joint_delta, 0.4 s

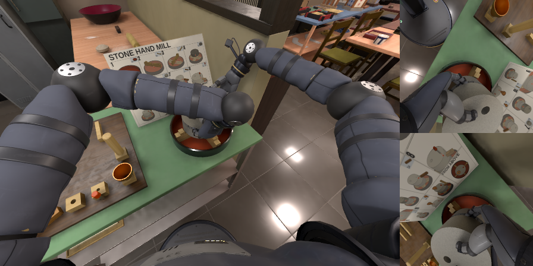R joints 85 36 -83 68 -62 79 -95, 601 -101 152, -39 85 -34, 37 -19 -91, 63, tips 15 13 124, 23 94 125, 6 88 126, -10 43 56, -22 41 51. L joints 96 -3 -97 100 -111 104 103, 490 -46 150, 92 19 -36, 39 -20 90, 63, tips 15 -10 124, 23 -91 125, 6 -85 126, -11 -43 56, -22 -42 51. Torso joints 621. Base. Head -7 52. Camera 128 -9 526, 61 -7 -79, -12 -99 0

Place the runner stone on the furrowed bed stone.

R500505499513490490501486t500507499i500492501m500493500r500499500l501499500 L499498500499504503499485t499491499i500509500m500506499r500500500l501500501 B500500500
